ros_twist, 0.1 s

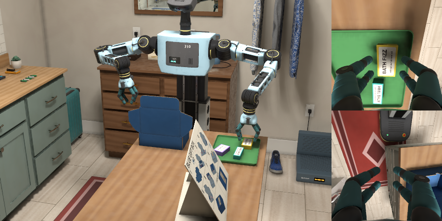R 338 -241 1019, -1 14 -99, -1 99 14, 26, tips 18 -21 131, 19 21 131, -19 21 131, -19 -22 131. L 389 438 911, 0 0 -100, -5 100 0, 59, tips 19 38 131, 19 -37 131, -19 -38 131, -19 38 131. Base. Camera 2436 726 1842, -88 -31 -36, -33 94 -1

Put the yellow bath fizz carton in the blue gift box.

right_twist: {linear: {x: 0.000, y: 0.000, z: 0.000}, angular: {x: 0.00, y: 0.00, z: 0.00}}
right_gripper: {position: 0.027}
right_thumb: {thumb_x: 0.000, thumb_y: 0.000, thumb_z: 0.000}
right_index: {index_x: 0.000, index_y: 0.000, index_z: 0.000}
right_middle: {middle_x: 0.000, middle_y: 0.000, middle_z: 0.000}
right_ring: {ring_x: 0.000, ring_y: 0.000, ring_z: 0.000}
left_twist: {linear: {x: 0.006, y: -0.004, z: -0.051}, angular: {x: 0.00, y: 0.00, z: 0.00}}
left_gripper: {position: 0.063}
left_thumb: {thumb_x: 0.000, thumb_y: 0.000, thumb_z: 0.000}
left_index: {index_x: 0.000, index_y: 0.000, index_z: 0.000}
left_middle: {middle_x: 0.000, middle_y: 0.000, middle_z: 0.000}
left_ring: {ring_x: 0.000, ring_y: 0.000, ring_z: 0.000}
cmd_vel: {linear: {x: 0.000, y: 0.000}, angular: {z: 0.00}}
